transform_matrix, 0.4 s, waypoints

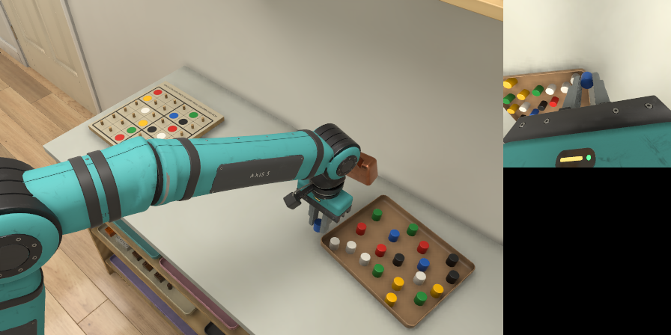R 760 61 82, 0 -1 -100, -31 95 -1, 21. Camera 364 -394 886, 31 61 -73, 89 -45 0
matrix: -0.951 -0.308 0.000 0.760 -0.308 0.951 -0.008 0.061 0.003 -0.007 -1.000 0.082; gripper: 0.021

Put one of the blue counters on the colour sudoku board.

matrix: -0.926 -0.378 0.001 0.706 -0.378 0.926 -0.005 0.221 0.001 -0.005 -1.000 0.082; gripper: 0.012
